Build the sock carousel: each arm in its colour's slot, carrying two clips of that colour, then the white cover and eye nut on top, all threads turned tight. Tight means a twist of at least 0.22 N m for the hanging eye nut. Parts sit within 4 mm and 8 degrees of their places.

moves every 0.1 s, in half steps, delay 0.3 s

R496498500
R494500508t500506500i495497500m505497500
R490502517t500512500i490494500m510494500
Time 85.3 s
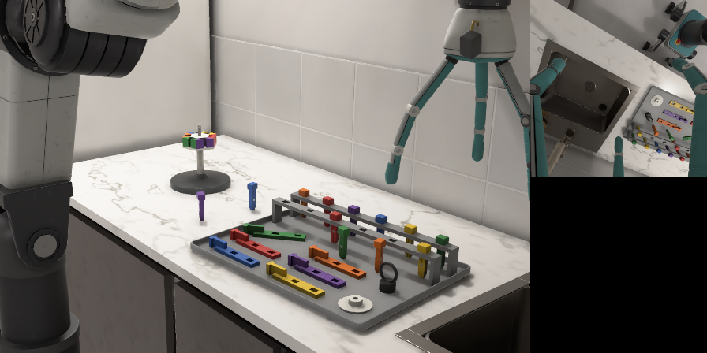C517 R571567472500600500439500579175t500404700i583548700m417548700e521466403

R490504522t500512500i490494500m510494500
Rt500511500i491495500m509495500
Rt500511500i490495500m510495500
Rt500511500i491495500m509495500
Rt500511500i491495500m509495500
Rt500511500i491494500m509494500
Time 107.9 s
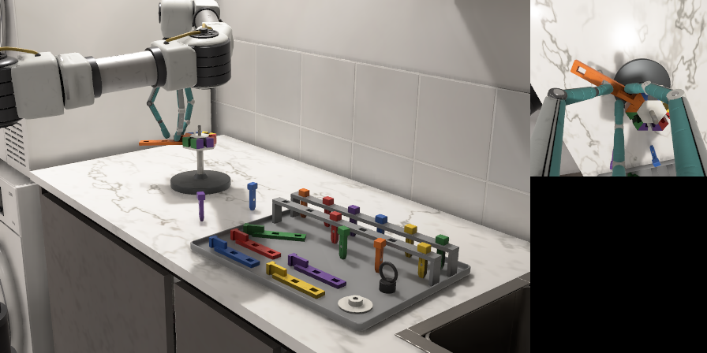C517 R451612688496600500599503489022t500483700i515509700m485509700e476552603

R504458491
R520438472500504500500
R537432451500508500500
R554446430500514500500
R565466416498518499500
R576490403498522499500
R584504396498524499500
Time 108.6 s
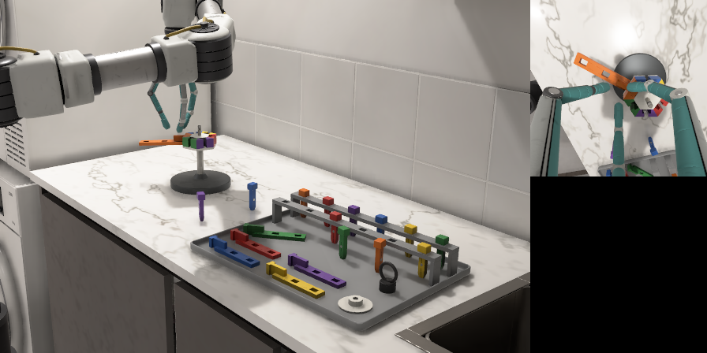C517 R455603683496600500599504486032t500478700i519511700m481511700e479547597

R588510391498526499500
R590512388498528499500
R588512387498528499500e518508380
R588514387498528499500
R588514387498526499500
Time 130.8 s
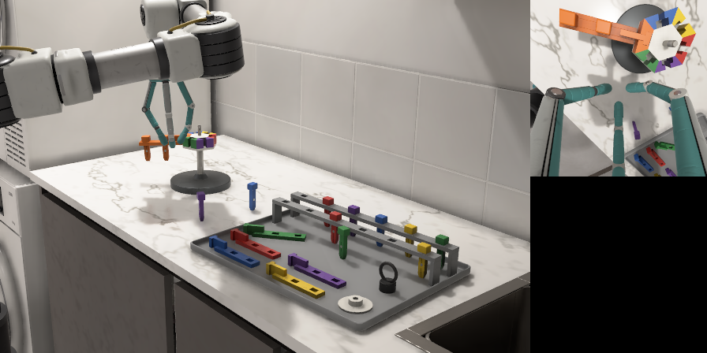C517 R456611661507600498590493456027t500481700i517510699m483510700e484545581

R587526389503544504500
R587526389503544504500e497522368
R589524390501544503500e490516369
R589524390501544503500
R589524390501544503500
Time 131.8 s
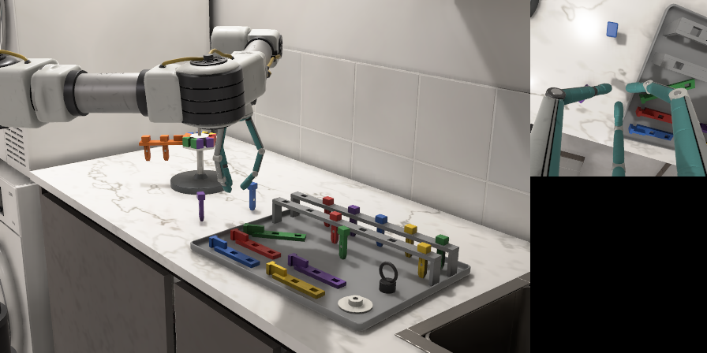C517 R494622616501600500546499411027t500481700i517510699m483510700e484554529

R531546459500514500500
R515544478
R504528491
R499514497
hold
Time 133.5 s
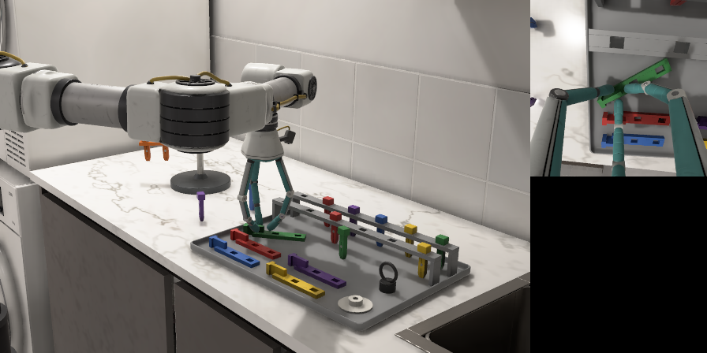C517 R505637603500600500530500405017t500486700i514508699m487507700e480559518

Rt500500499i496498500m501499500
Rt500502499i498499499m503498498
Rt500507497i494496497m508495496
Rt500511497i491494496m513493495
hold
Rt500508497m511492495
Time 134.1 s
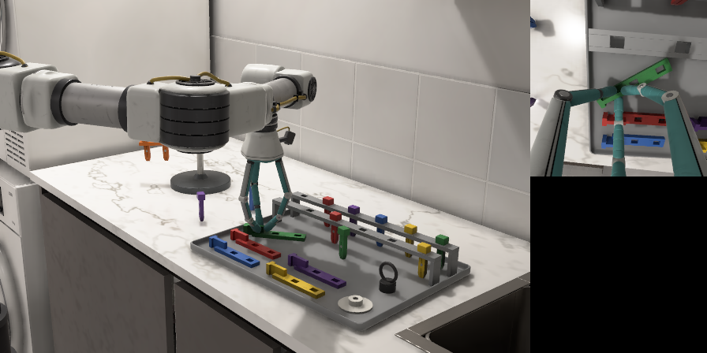C517 R505637603500600500531500405008t500490699i509505699m491505700e480559518

R497486501i490495496m510491495
R497464501t500505499i493497498m507493497
R493434505500504500500
R486406515500508500500t500506498i494497498
R474400536500524500500
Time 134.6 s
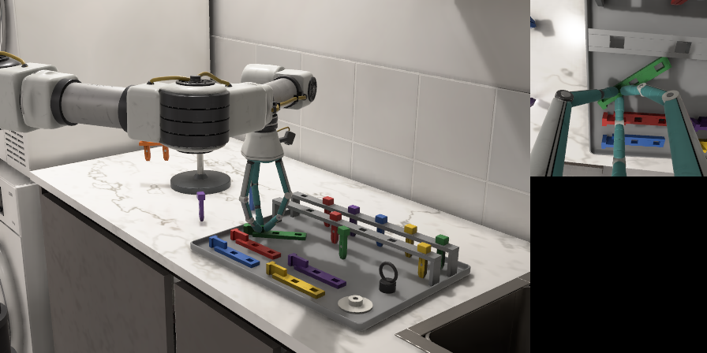C517 R505637603500600500530500405005t500492699i508505699m493505700e480558518

R460410560500544500500
R445432582500564500500
R436450596498578499500
R433460603497586501500e526476588
R430464604499588502500m508493496e523476591
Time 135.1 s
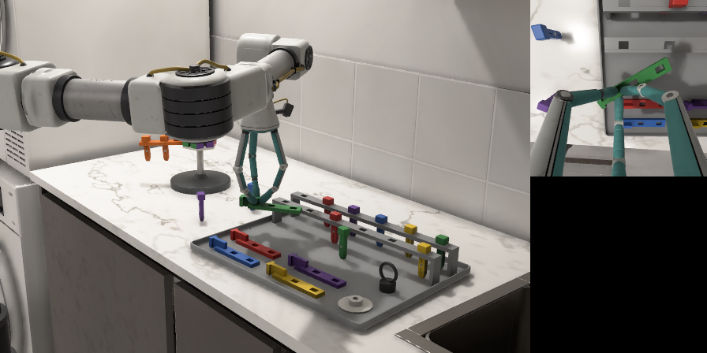C517 R501620609500600501515501401006t500492699i508505699m492505700e482554524

R432468605499590502500t500507498i492496497m509492496e518474591
R430468604500590500500t500508497i491495496m510491495
R430468604500590500500m511491495
R429468606500590500500
R430468604500590500500
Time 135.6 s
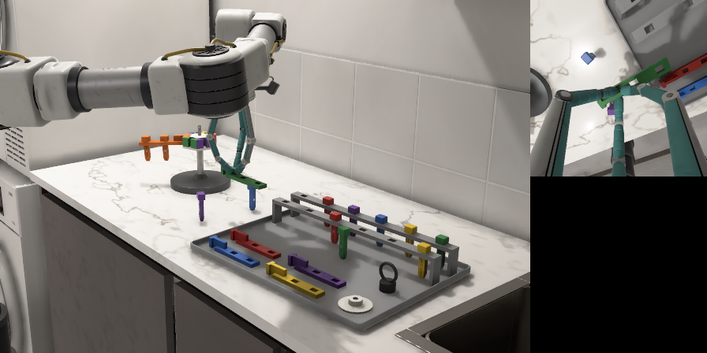C517 R488612629499600500457500410006t500492699i508505699m492505700e487548544

R430468604500590500500
R430468604500590500500
R430468604502590501500
R431468602502584501500
R435470597500576500500e475470599
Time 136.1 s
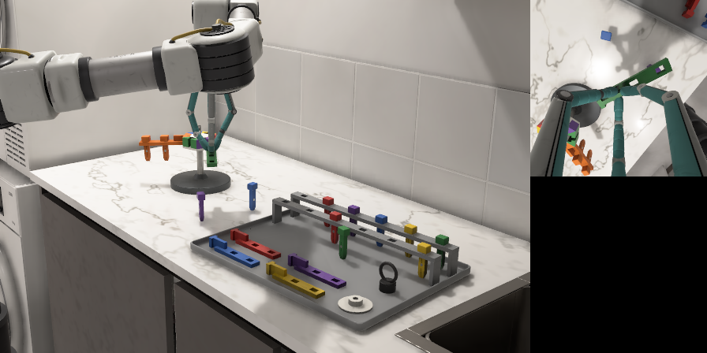C517 R474606651499600500412499453005t500492699i508505699m492505700e487543566

R442480583500560500500
R456496563500540500500
R469512541502522501500
R482522523
R490524511
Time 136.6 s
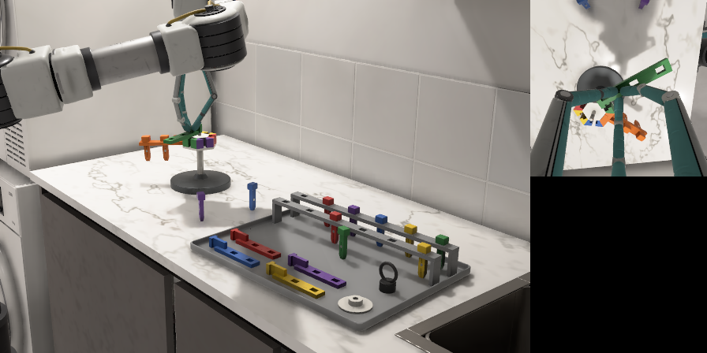C517 R461601670499600500400499504005t500492699i508505699m492505700e482538585

R495516506500502500500
hold
hold
hold
hold
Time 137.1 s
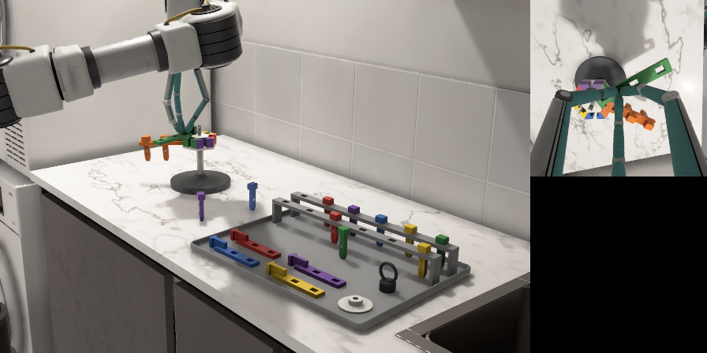C517 R458605674499600501401499511005t500492699i508505699m492505700e481540588

R496502498501496498500
R495504497501494498500
R495506497
R495504497
R496508498
R497510501
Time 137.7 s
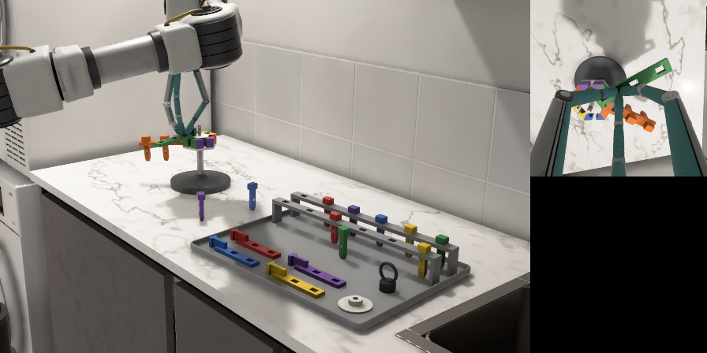C517 R458606674499600501400499509005t500492699i508505699m492505700e481540588

R497508501
R497504501
hold
hold
Ri493496497m510490495
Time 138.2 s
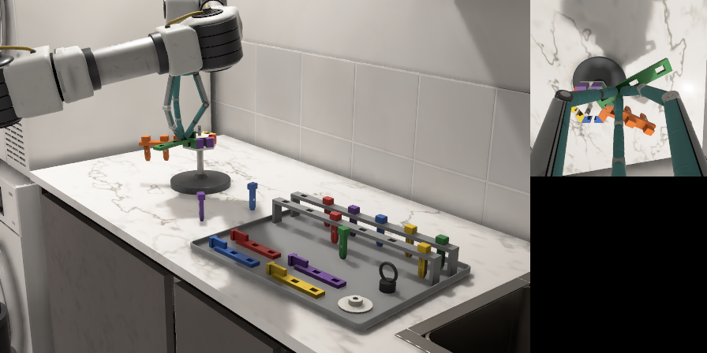C517 R458608674499600501400499509005t500492699i508505699m492505700e481541588

hold
R497504501
R497514501501500498500
R497520501
R497520501
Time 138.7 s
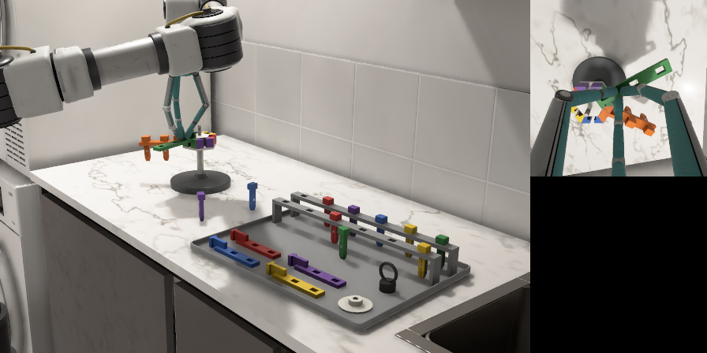C517 R458608674499600501400499509005t500492699i508505699m492504700e481541588

R498514499t500504499i496498499m506495498
Rt500499500i499500500m500499500
Ri501500500m499500500
Rt500499500i501501500m498501500
Rt500498500i502501500
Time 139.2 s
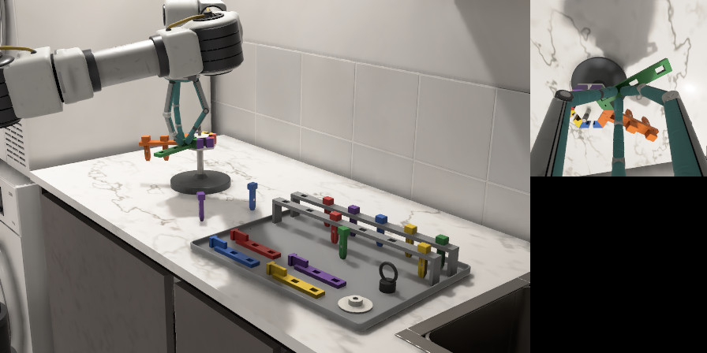C517 R458612674500600501400500509007t500491699i509505699m492505700e482543588

Rt500497500i502501500m498501500
Rt500494500i505503500m495503500
R496498500t500495500m495502499
Rt500496500
Ri501500500
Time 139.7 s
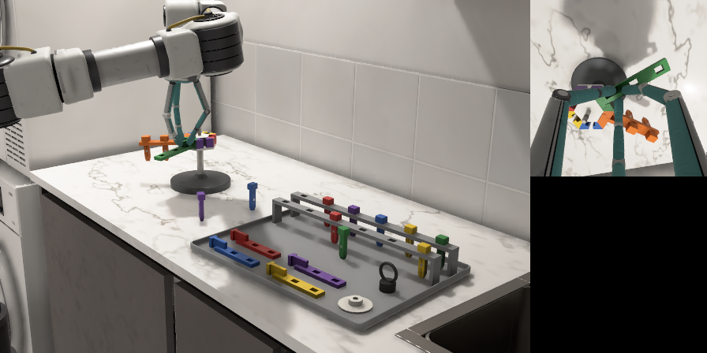C517 R458612674500600501400500509015t500486700i512507699m488507700e482543588

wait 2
R498478499t500495500i504503500m496503500
R503460495
R510450485500498500500
R520456472500492500500
R542472449500478500500i501500500
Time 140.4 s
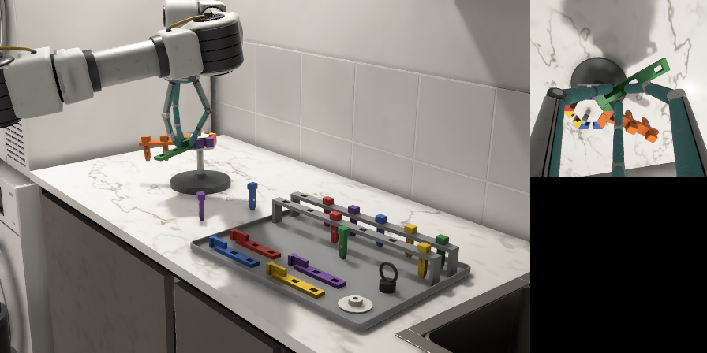C517 R458611674500600501400500509027t500480700i517510699m483510699e482542587

R562488426498462499500
R579502405498444499500
R587508393499434497500
R592512389501426498500
R593512385501424498500e509520376
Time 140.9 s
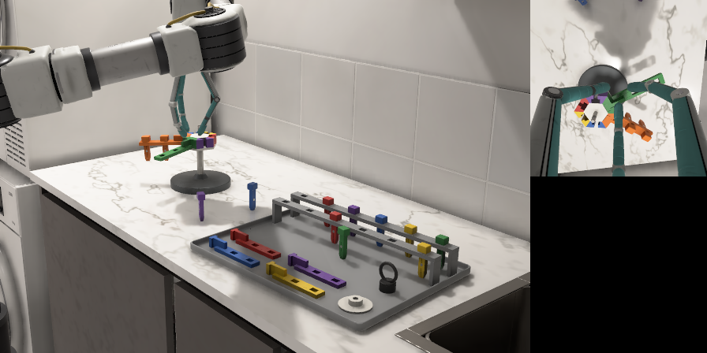C517 R466604665500600501400500495032t500478700i519511700m481511699e485541576

R593514385498422499500
R592512387498422499500
R592512387498422499500
R592512387499422497500
R592512387499422497500
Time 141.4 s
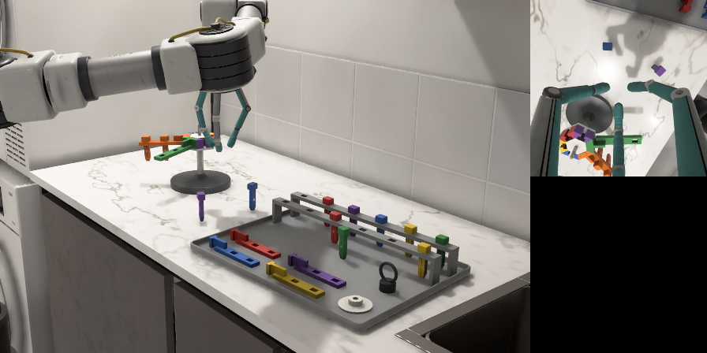C517 R486607643500600501416501446032t500478700i520511700m481511699e487545551

R592512387499422497500
R592512387498422499500e480512417
R592512387498422499500
R592512387499422497500
R592512387501422498500
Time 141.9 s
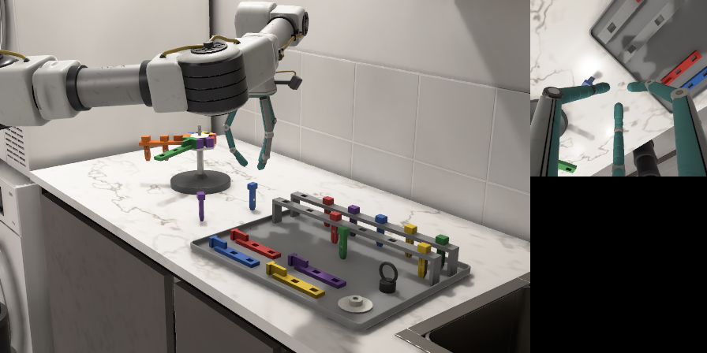C517 R506610620500600501456501410032t500478700i520511700m481511699e484550532

R592512387501422498500
R592512387498422499500
R592512387498422499500
R588514391499426497500
R572520410501442498500
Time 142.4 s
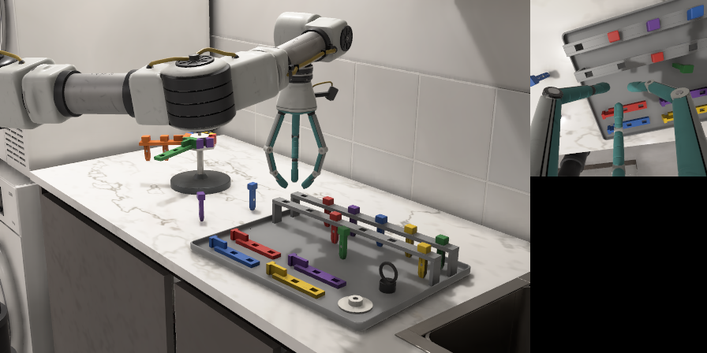C517 R526613597500600501509501400032t500478700i520511700m481511699e480552519

R555530431499460497500
R533536458498478499500
R518538477498488499500
R506526492
hold
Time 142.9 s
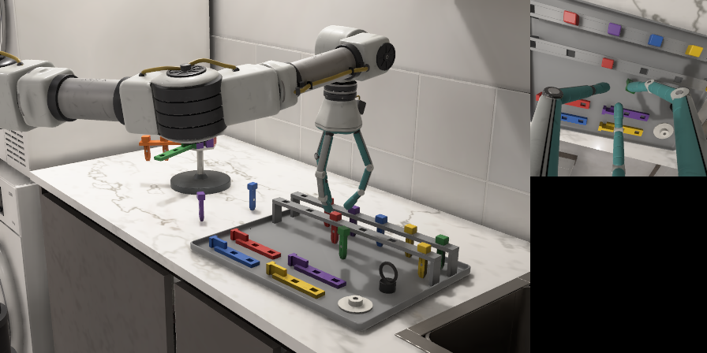C517 R542618578499600501549501413032t500478700i520511700m481511699e479554515

hold
R496498500
hold
hold
R497506501
R496514503
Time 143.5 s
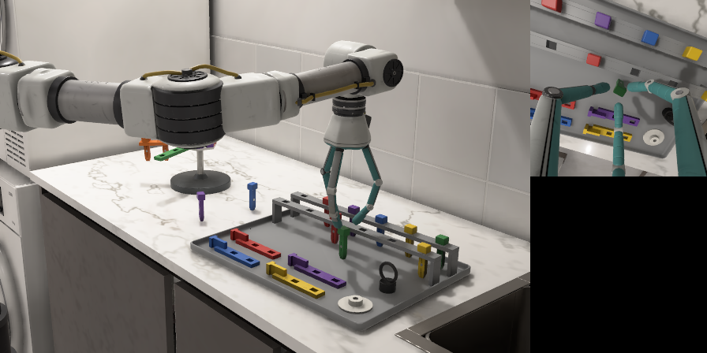C517 R544623576500600500552500415032t500478700i520511700m481511699e478555515

R496520503e498502499
R496520500t500503500i498499500m502499500
R496514500t500509500i493496500m507496500
Rt500502499i498499499m502499499
Rt500506498i492495498m508496498
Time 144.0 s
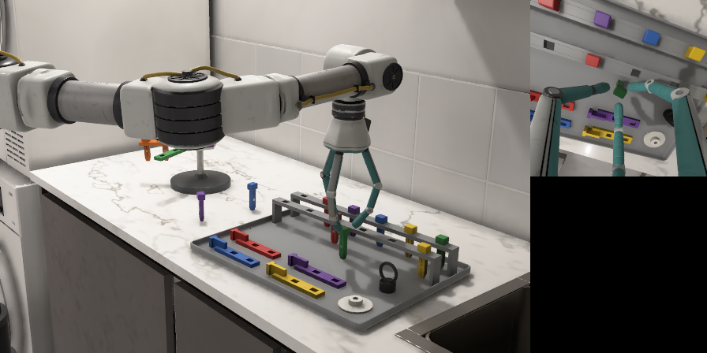C517 R544625576500600500552500415032t500478700i519511700m481511699e478556515

Rt500504500i497498500m503498500
Rt500502501m502499501
Rt500502501i502502501m497502501
Rt500501499i496499499m503498499
Rt500506498i491495497m509495497
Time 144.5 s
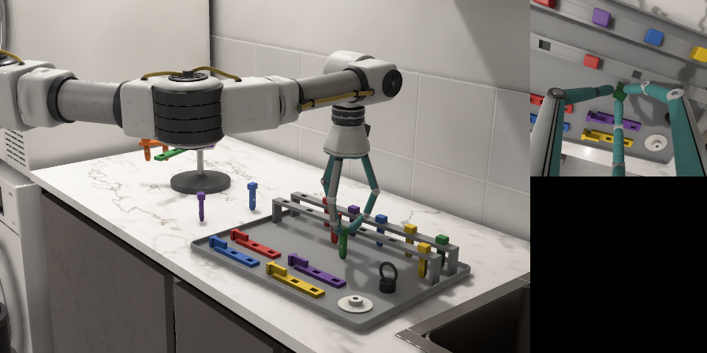C517 R544627576500600500552500415017t500487699i513507699m487507699e478556515

Rt500510496i485491494m516491494
Rm514493495
Ri486494495
hold
R495486502t500507498
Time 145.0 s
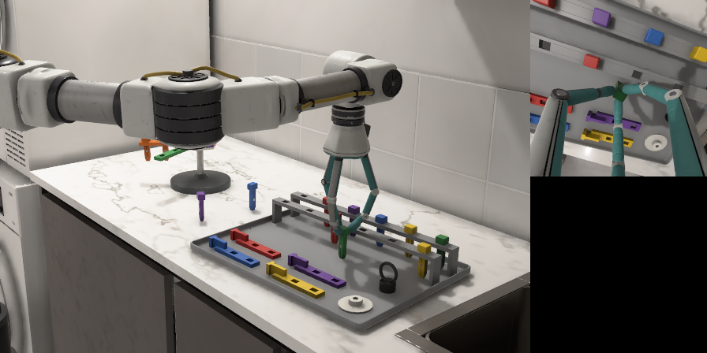C517 R544627576500600500552500415013t500489698i512506699m488506699e478556515

R491464505m514493495
R481442517501492498500
R463426535501482498500
R441428558501466498500
R419440581501452498500
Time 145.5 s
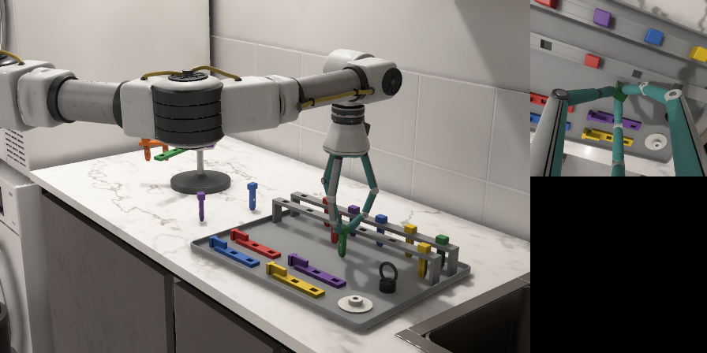C517 R543624576500600500552500415013t500489698i512506699m488506699e478555514

R406456594501440498500
R398466602500434500500
R396470605502434501500
R396472605502434501500e518486537
R394472604503434499500e517484539
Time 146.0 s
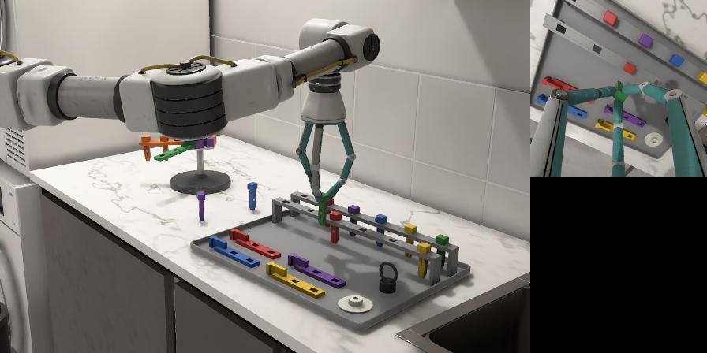C517 R530612590501600501574500433013t500489698i512506699m488506699e479552517

R395472603501434498500e517482548
R394472604501434498500e520486556
R396472605501434498500e521486568
R396472605501434498500e520486570
R395472603501434498500e518486578
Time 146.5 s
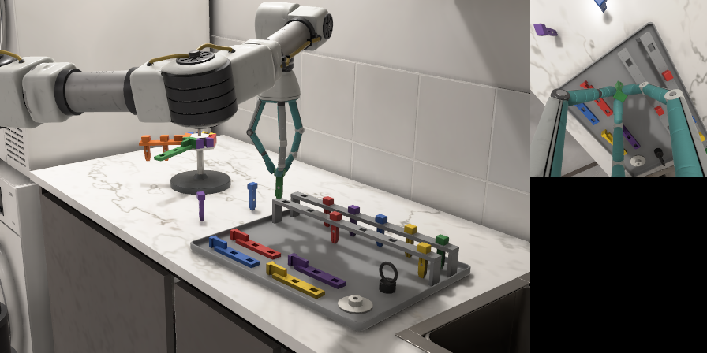C517 R509607611502600502597499474013t500489698i512506699m488506699e483549527

R395472603501434498500e516486581
R395472603501434498500e513482593
R396472605501434498500e509480596
R394472604502434496500
R394474604502434496500
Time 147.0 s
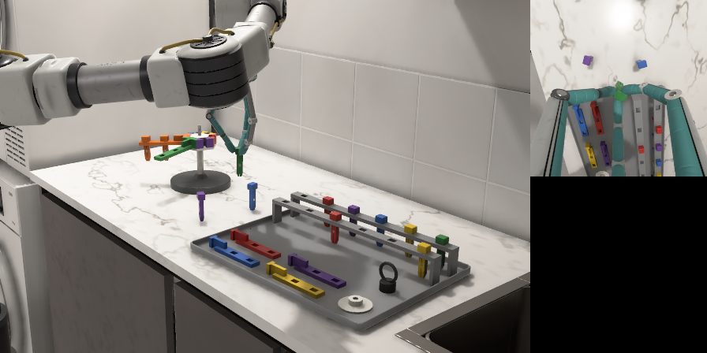C517 R488602632502600503598497520013t500489698i512506699m488506699e486545545

R395472603502434496500m514494495
R399474600500436496500
R404476593500444496500
R419484581499456497500
R438498559500472500500
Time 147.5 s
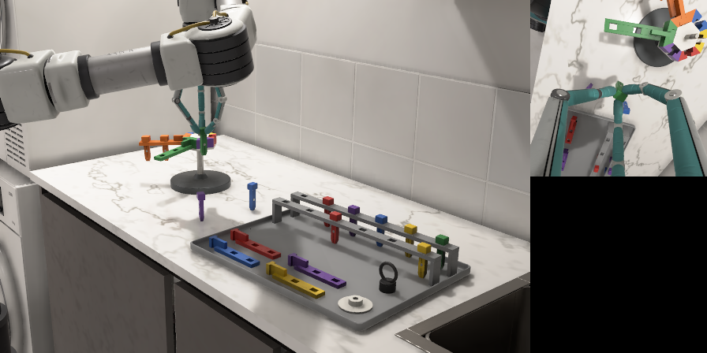C517 R467597653503600504578495563013t500489698i512506699m488506699e486541568

R460512536
R477524520502494501500
R487524509
hold
R495506502i486495495m515494495
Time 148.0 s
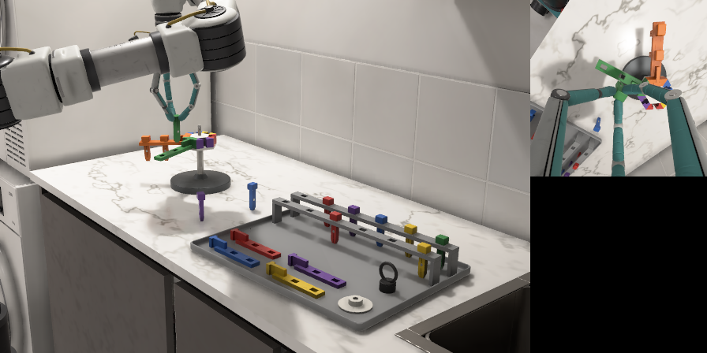C517 R454596666503600505560495580013t500489698i512506699m488506699e483540582

hold
hold
hold
hold
R494502499500498491500
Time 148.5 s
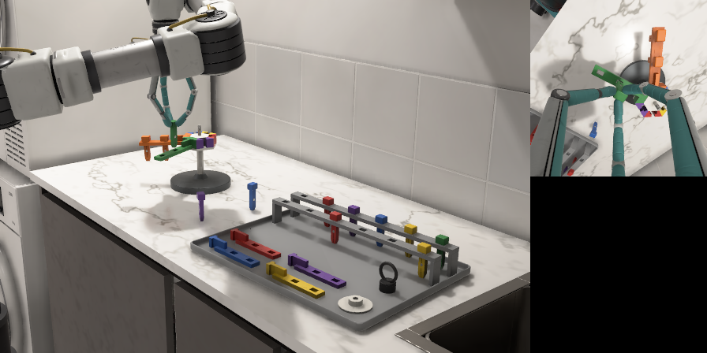C517 R453599667503600505559494580013t500490698i512507699m488507699e483541582

R492506498501496485500e495484506
R491512500501496485500
R493518501
R496532503500498496500
R499546502
R499554502
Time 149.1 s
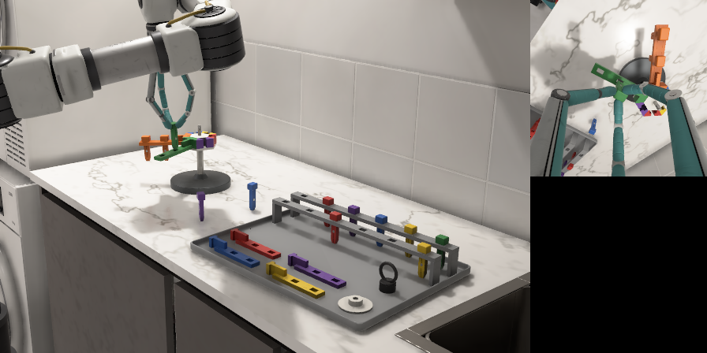C517 R452601667510599506557490581013t500490698i512507699m488507699e483539583

R499554502
R499542502
R499528502t500505499i489496497m512496496
Rt500502500i496499499m504498499
Rt500499500i501500500m499500500
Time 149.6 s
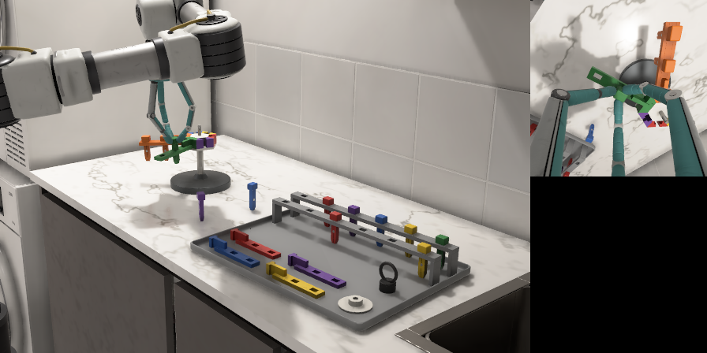C517 R453611667510599506557490582013t500490698i512507699m488507699e483544584

Ri501500500m499500500
Rt500498500i501501500m499501500
R497498501t500497500i502501500m498501500
Rt500496500i503502500m497502500
Rt500496500
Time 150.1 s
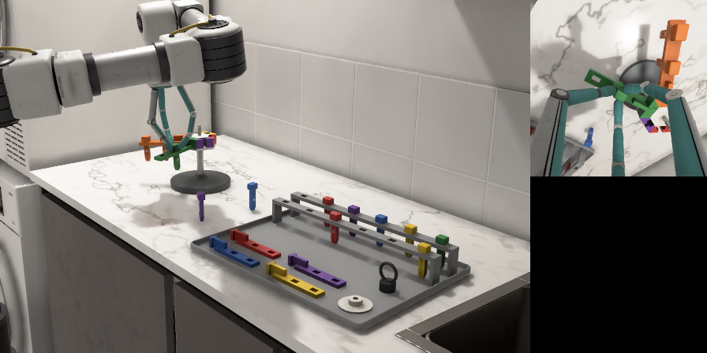C517 R453613667510599506557490582017t500488698i514507699m486507699e484545583

Rt500496501
Rt500497501i501501500m499501500
Rt500497501i501501500
hold
hold
hold
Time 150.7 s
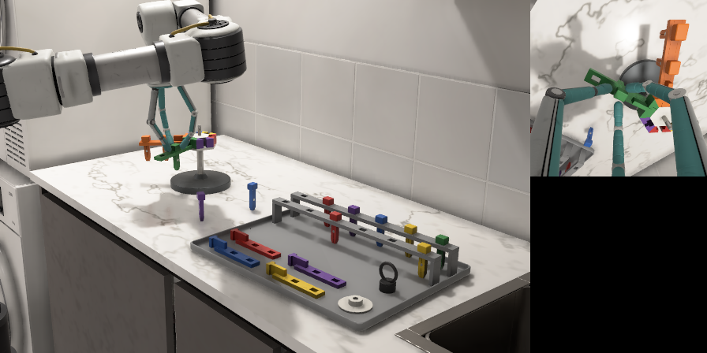C517 R453613667510599506557490582028t500480700i517510700m482510699e484545583

R499480497t500498500i502501500m498501500
R503462495
R512452488500502500500t500498500
R524458478500508500500
R550474460502520501500
R573486440504536502500
R593498423504552500500
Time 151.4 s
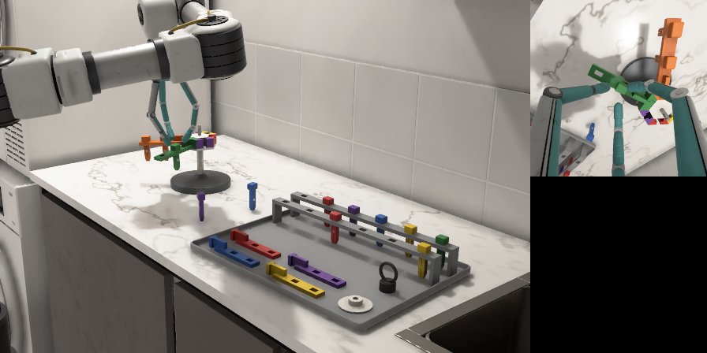C517 R455607666510599506558490581032t500478700i519511700m480511700e484543581

R602504414504562500500e513506391
R605506411504568500500
R607506412506570501500
R607506412506570501500
R609508413506570501500
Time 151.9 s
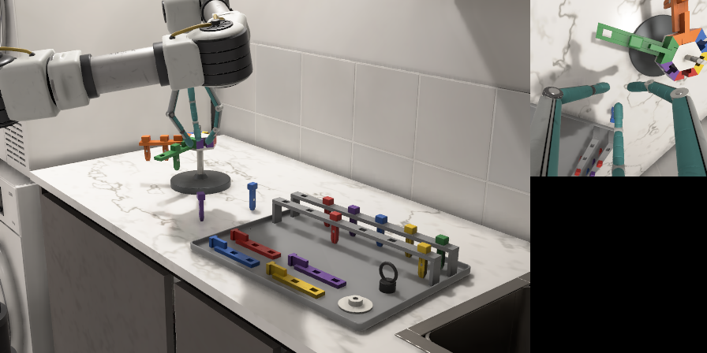C517 R473606651511599505582488557032t500477700i519511700m480511700e487544562

R607506412506570501500
R607506412507572499500
R607506412507572499500
R607506412507570499500
R609506413507570499500e486510433
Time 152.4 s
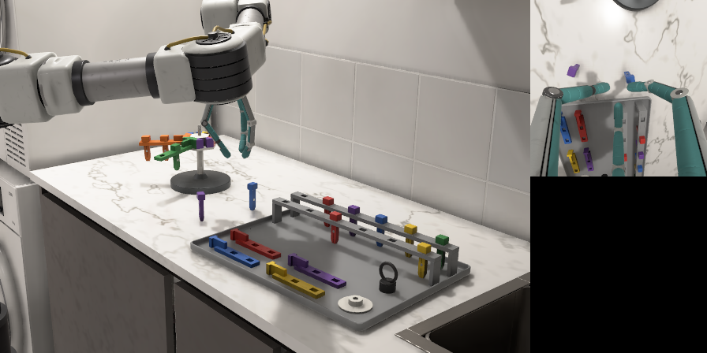C517 R496608634512599504599488510032t500477700i519511700m480511700e486547543

R610506411507570499500e487508440
R608506410507570499500e484506450
R607506412508570497500
R607506412508570497500
R607506412508570497500
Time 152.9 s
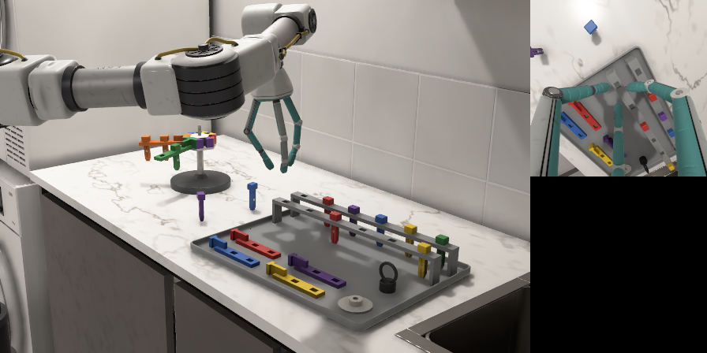C517 R520610616514599503591489460032t500477700i519511700m480511700e484549529

R607506412508570497500
R607506412508570497500
R607506412508570497500
R607506412509570495500
R607504412511570496500
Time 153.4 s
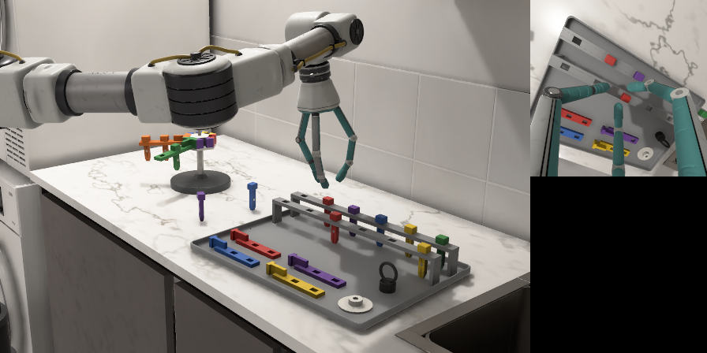C517 R543612598515599502561492421032t500477700i519511700m480511700e482551523

R607504412511570496500
R607506412511570496500
R607506412509570495500
R603508414509568495500
R597508418509562495500
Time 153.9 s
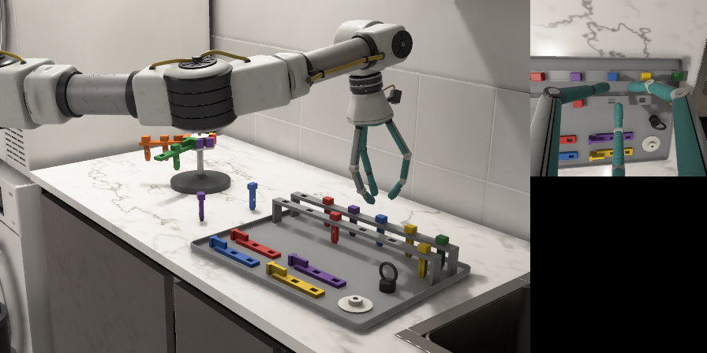C517 R566613580517599501515499401032t500477700i519511700m480511700e483552525

R579516434506548496500
R557526452504532497500
R532532471502516496500
R515534483
R504524491499502497500
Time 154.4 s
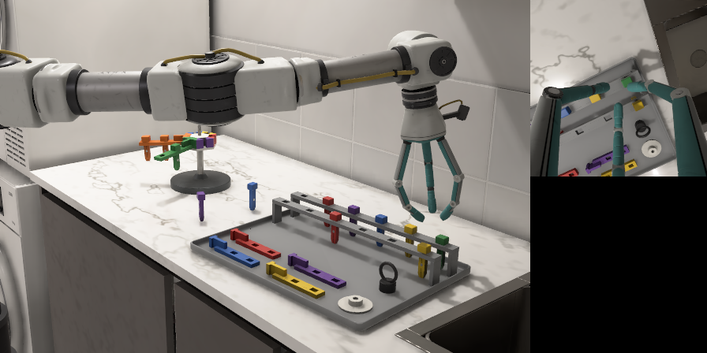C517 R586617565518598500475504403032t500477700i519511700m480511700e486552538

hold
R495502502
hold
hold
hold
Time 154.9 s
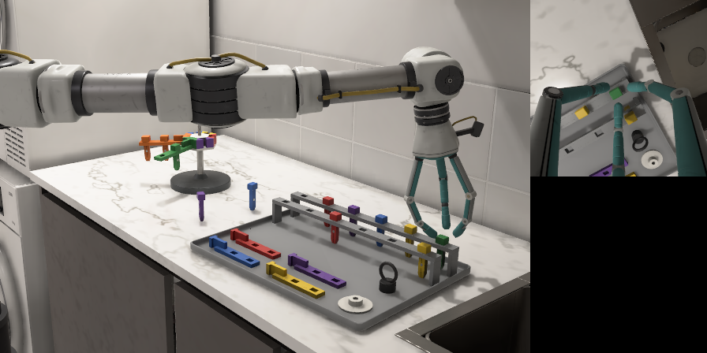C517 R589622562519598499472505404032t500477700i519511700m480511700e487554541

hold
hold
R488494501
hold
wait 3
R495500502
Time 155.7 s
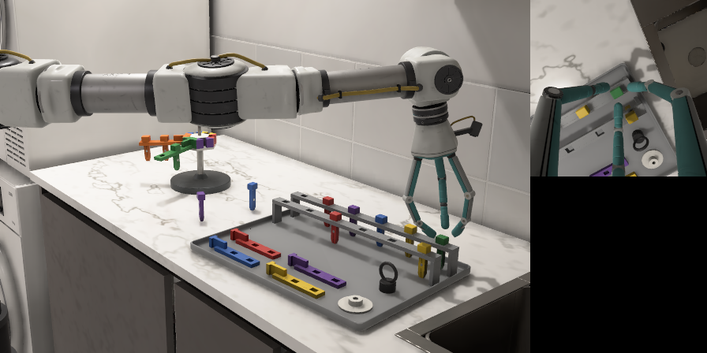C517 R588621562519598499473505404032t500477700i519511700m480511700e487554540

R493504501501502498500
R493516501
R493524501t500503500i497499500m503499500
R493520501500500500500t500509500i493496500m508496500
R495512502t500503499i497498499m503499499
Rt500507498i492495497m508495497
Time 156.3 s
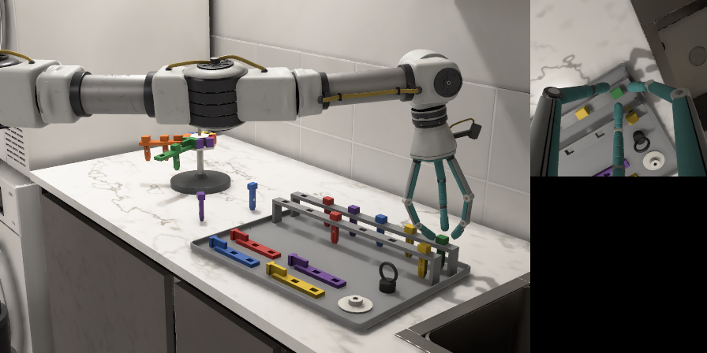C517 R588624562519598499472505404031t500478700i519511700m481511700e486556539

Rt500504500i497498500m503498500
Rt500503501m498501501
Rt500499500m501499500
Rt500504498i494497497m507495497
Rt500507497i491495496m512493496
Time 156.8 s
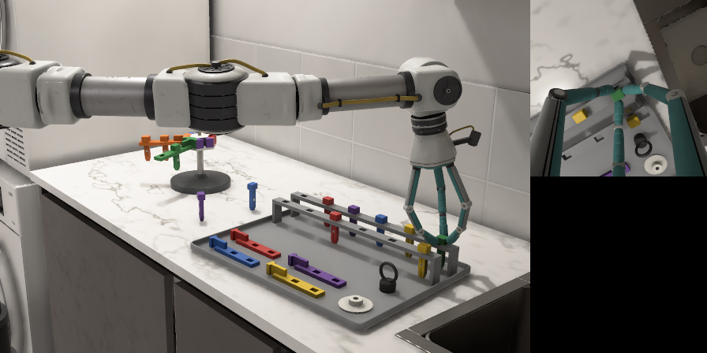C517 R588626563519598499472505404017t500486700i512507699m486509699e487556539

Rm511493496
Rt500508498i491495497m512493496
Rt500506498i494497498m509494497
hold
hold
